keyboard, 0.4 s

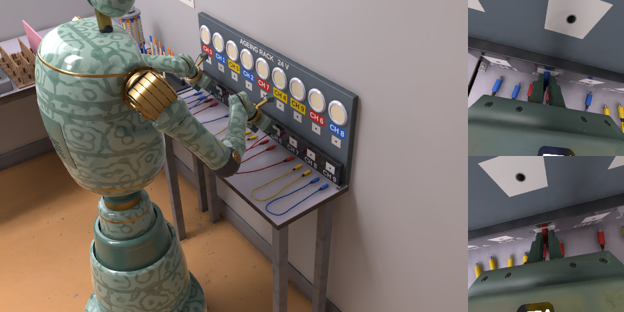R 82 1090 1584, 52 77 36, 57 0 -82, 11. L -136 1089 1890, 52 77 37, 58 0 -82, 11. Base. Camera 1149, -3 60 80, 100 5 0

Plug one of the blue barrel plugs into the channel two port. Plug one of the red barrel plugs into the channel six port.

R> x11 L> a1 r2 s1 z17
